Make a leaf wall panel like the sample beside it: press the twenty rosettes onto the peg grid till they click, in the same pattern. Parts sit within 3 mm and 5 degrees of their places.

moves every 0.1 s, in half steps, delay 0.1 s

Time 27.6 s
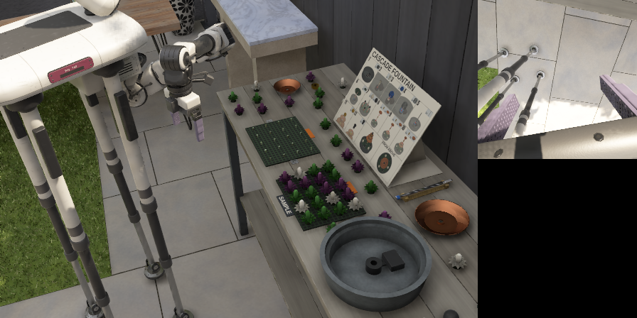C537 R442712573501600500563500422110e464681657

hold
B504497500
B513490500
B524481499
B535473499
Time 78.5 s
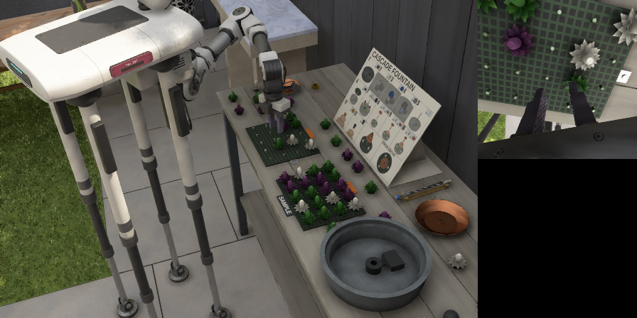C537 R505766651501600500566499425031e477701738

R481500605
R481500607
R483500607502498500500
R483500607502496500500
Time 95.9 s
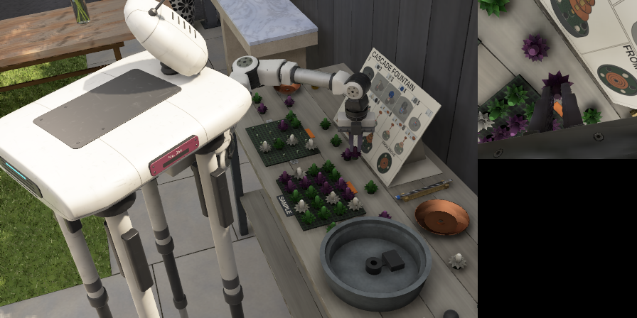C537 R565759607500600500599500485012e482705644

R435490587500492500500
R434500591500492502500
R434500591500492502500
R434500589500494500500
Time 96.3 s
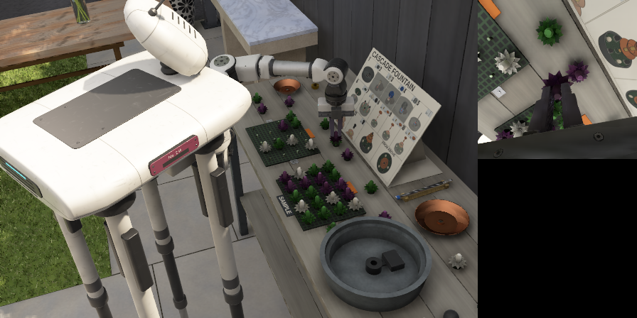C537 R551758625500600500600500491012e463706647

R434500589500492500500
R434500589502492500500
R434500589502492500500
R437506585500492500500
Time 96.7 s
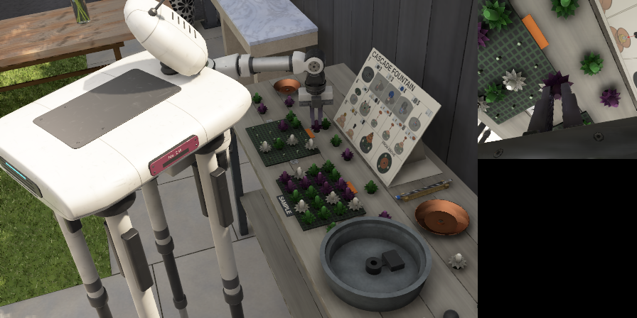C537 R537758644500600500600500496012e446707647

R444516576500494500500
R462532551500494500500
R480542528
R493538511502498502500
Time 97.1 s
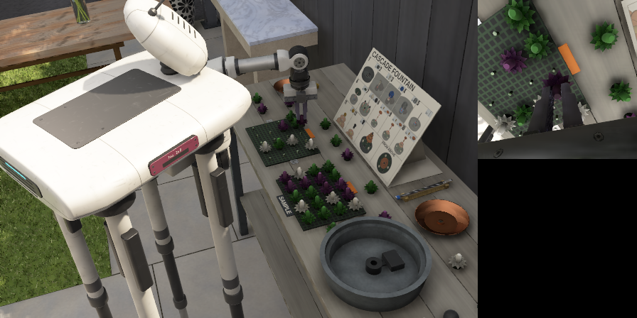C537 R528764656500600500600500500012e438711646

R500526504
R500512498
hold
R500500500
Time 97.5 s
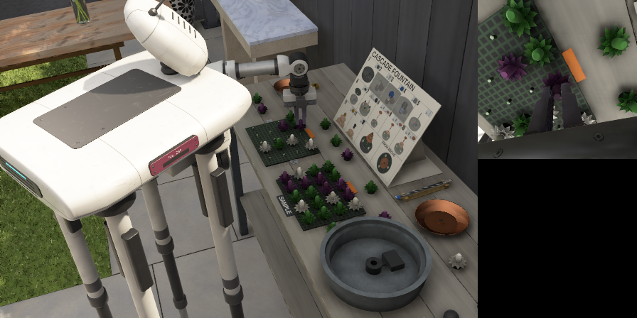C537 R528767656499600501600501501012e438712646

hold
hold
R500506502
R500514504
R500520502
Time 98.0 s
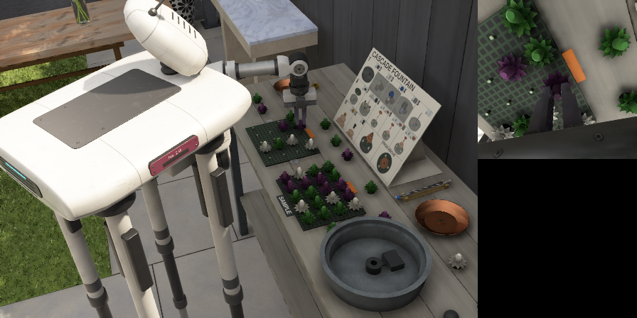C537 R528769657499600501600501501012e438713646

R500524500
R500524500
R500524500
R500516500
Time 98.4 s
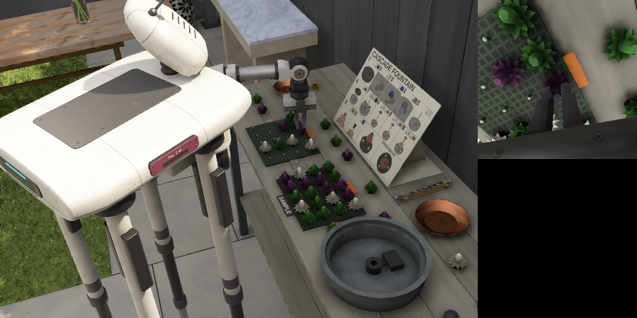C537 R528772657500600501600500501012e438715647

hold
R500516500498500500500
hold
R502514500498500500518
R502508500
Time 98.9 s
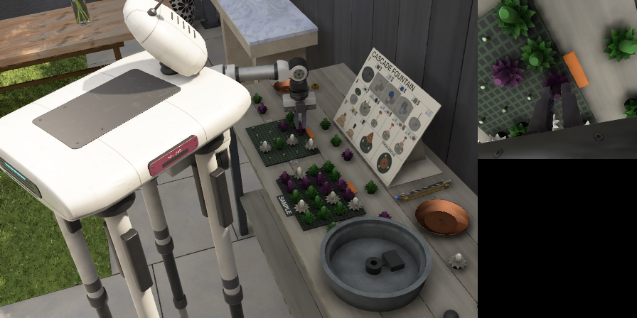C537 R528772657500600501600500501012e438715647

R502502500
R500500500
hold
R500496500
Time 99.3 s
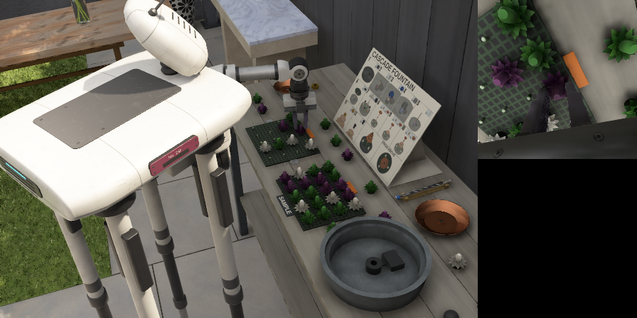C537 R528773657500600500600500501030e437715647

R500494500
R500488500
R502480498500498500500
R515470485500494500500
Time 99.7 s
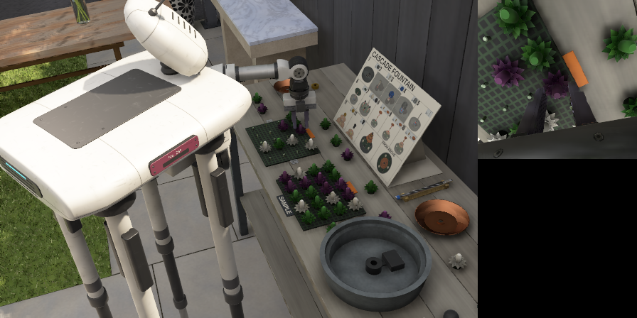C537 R528771657500600500600500501030e438714646

R531468468500492500500
R549478446500488500500
R564490427500486500500
R573498418500486500500e578496506
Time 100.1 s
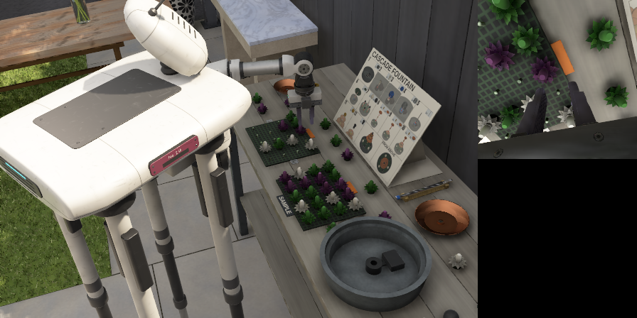C537 R536765648500600500600500508030e447710647

R575500416500486500500e582502505
R575500418500486500500e588496499
R575502418500486500500
R571508422500486500500
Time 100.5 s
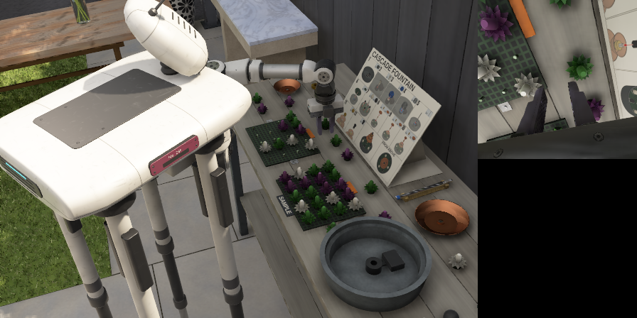C537 R552765631499600501598500518030e465709648

R562514429498486500500
R544528451498488500500
R524540472500490500500
R511538489
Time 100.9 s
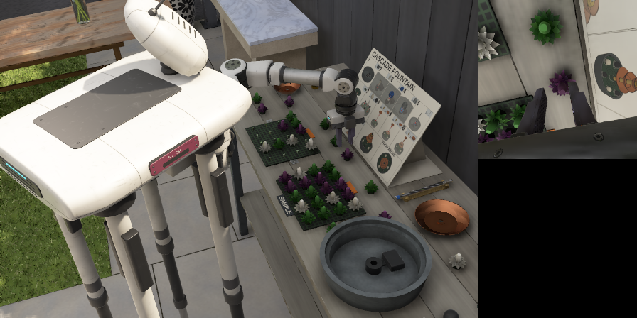C537 R563770618499600500596501528030e477711646

R504524496500498498500
R500512500
hold
hold
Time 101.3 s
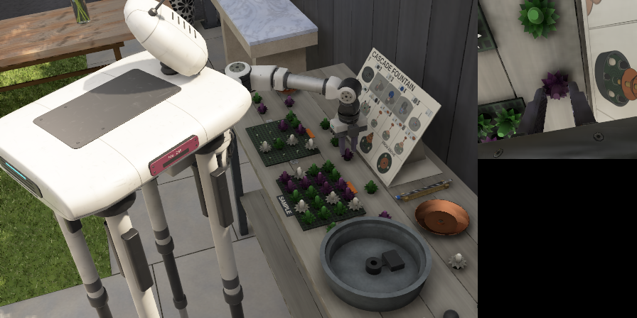C537 R564774617500600501596500529030e478713646

hold
R500500500500500500470
hold
hold
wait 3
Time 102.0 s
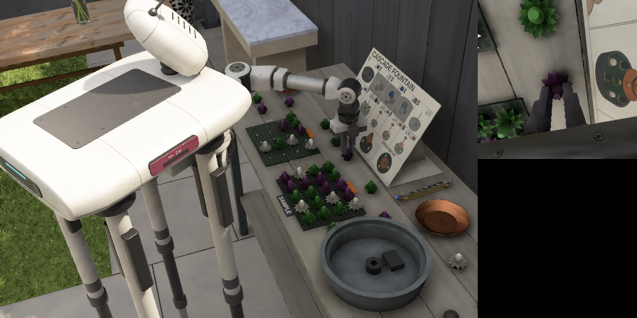C537 R564774617500600501596500529013e478713646

R500494500
R500486500
R498470502500504500500
R498450504500508500500
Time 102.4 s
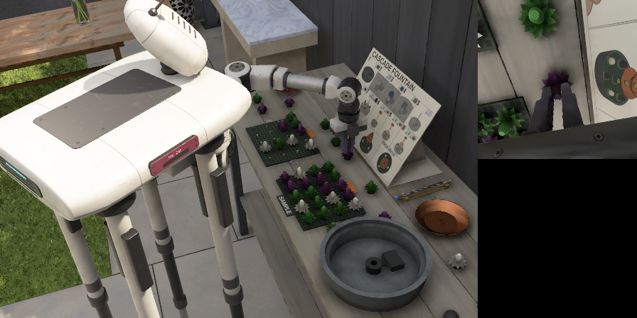C537 R564772617500600500596500529012e477711646

R485436515500512500500
R463436531500514500500
R440452549500514500500
R427474562500516500500
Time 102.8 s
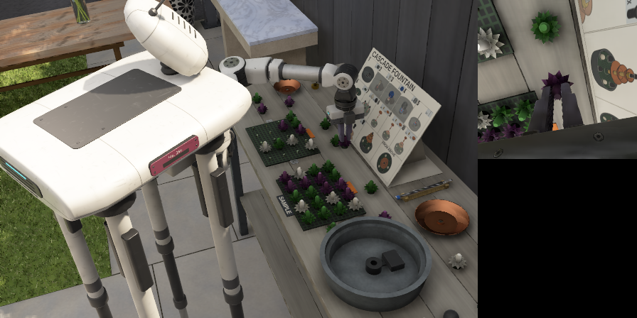C537 R559760621500600501598500520012e469706646

R418492569500516502500
R416500569500516502500
R420506568500514500500
R429516562500514500500
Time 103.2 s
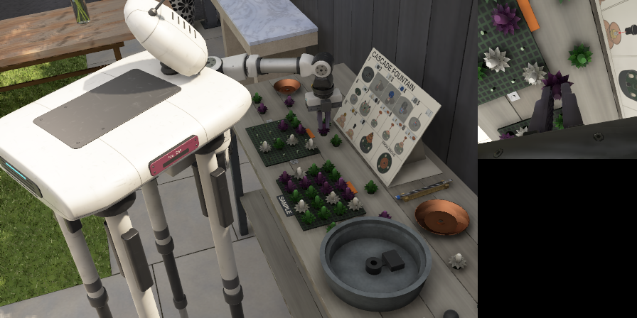C537 R541758636500600500600500509012e449707647

R446530548500514500500
R468542525500512500500
R487542511
R496532504
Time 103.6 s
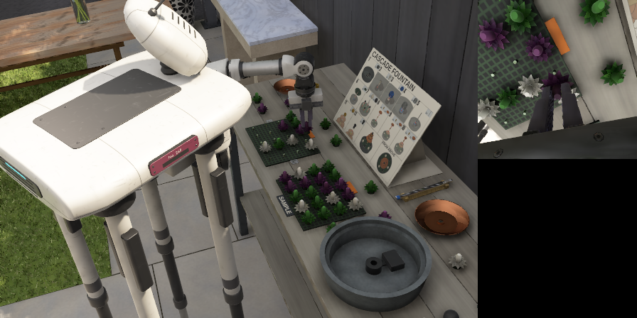C537 R531765644500600500600500500012e440712647

R500518500
hold
hold
hold
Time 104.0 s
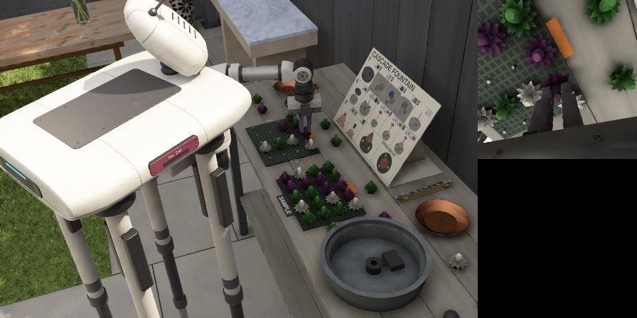C537 R531768644500600500600500500012e440714647

R500504502
R500512502
R500520502500502500500
R500524500
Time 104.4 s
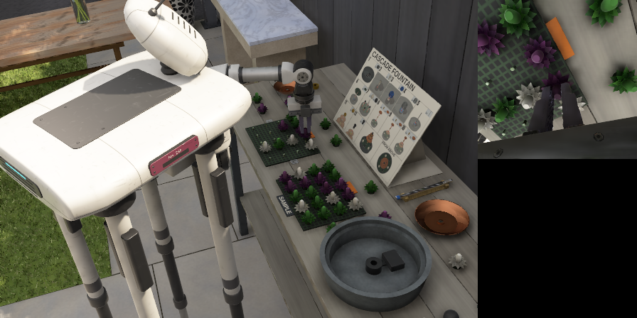C537 R531770645500600500600500499012e440715647

R500526498
R500526500
R500518500
hold
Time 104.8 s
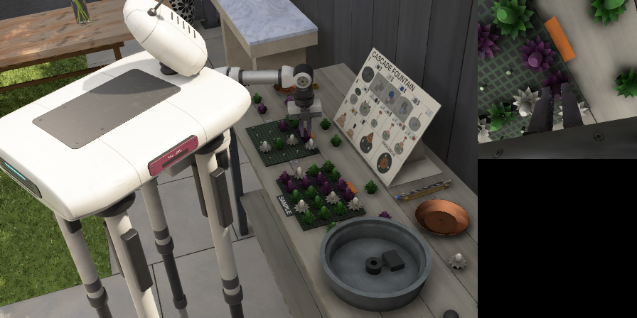C537 R531773644501600501600499499012e440716647

hold
R500510500500500502518
R500502500
R500500502
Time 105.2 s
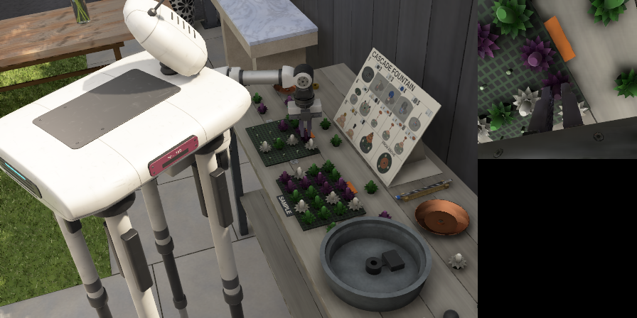C537 R531773644500600501600500499012e441716647

hold
R500496500
R500494500
R500488500
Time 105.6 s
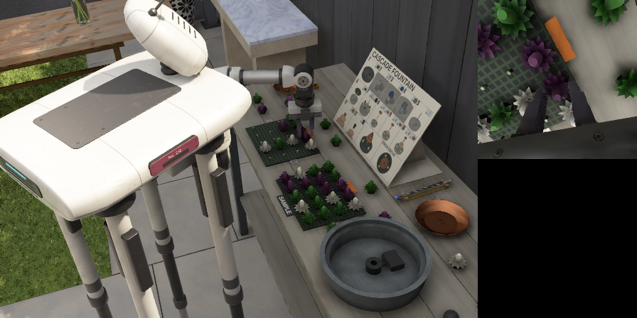C537 R531772645500600501600500499030e441715647

R502480502500498500500
R513470513500494500500
R530466531500490500500
R550474552500488500500
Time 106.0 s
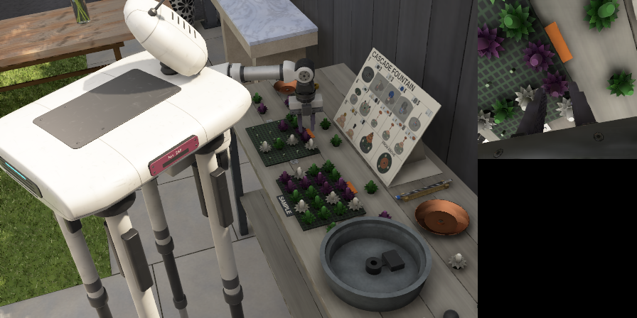C537 R534767648500600501600500503030e443712647

R564490570500486500500
R570504574500484500500
R564514570500484500500
R546530548500486498500
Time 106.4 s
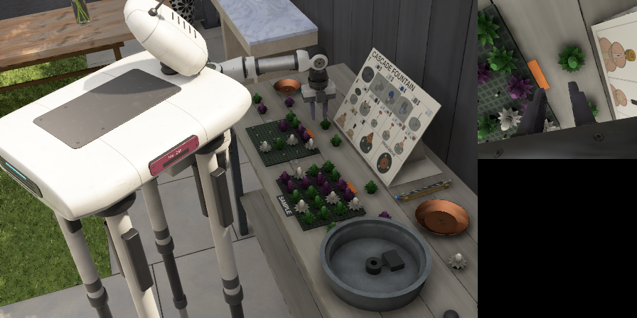C537 R548766662499600500599501514030e458712648

R526542528502490498500
R511538513
R504526504e506522502
R500512500e502516502
